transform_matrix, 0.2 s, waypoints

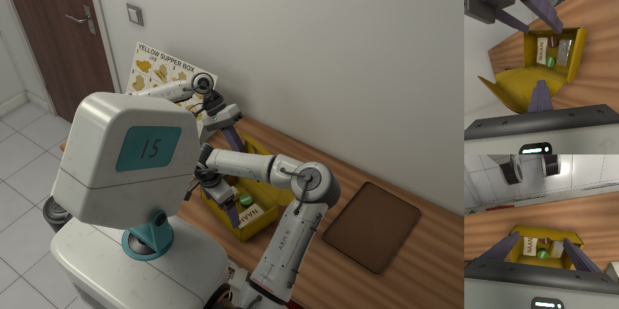R 377 41 78, 21 -7 -98, 32 95 0, 118. L 534 69 139, -9 -64 -76, 2 77 -64, 0. Base. Camera -214 -386 1064, 58 38 -72, 56 -83 0
right matrix: -0.924 0.323 0.206 0.377 0.316 0.946 -0.068 0.041 -0.217 0.003 -0.976 0.078; gripper: 0.118
left matrix: -0.995 0.020 -0.094 0.534 0.076 0.766 -0.639 0.069 0.059 -0.643 -0.764 0.139; gripper: 0.000
base: 0.000 0.000 0.000

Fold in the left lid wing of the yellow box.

right matrix: -0.930 0.315 0.190 0.376 0.310 0.949 -0.056 0.031 -0.198 0.006 -0.980 0.090; gripper: 0.078
left matrix: -0.991 0.014 -0.130 0.511 0.089 0.804 -0.588 0.091 0.096 -0.594 -0.799 0.139
